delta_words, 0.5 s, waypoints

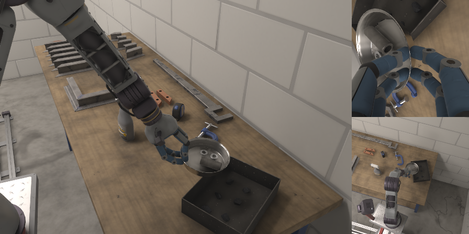R 19 581 677, 53 85 -3, -85 52 -13, 0, tips 17 -6 146, 18 6 146, -18 6 146, -18 -7 146. Base. Camera 1623, 0 55 84, 100 0 0

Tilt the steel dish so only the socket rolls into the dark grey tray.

R right 85 down 1 near 39 ccw 6 tipright 1t501530480i499460470m499463474r499541467 B500500500
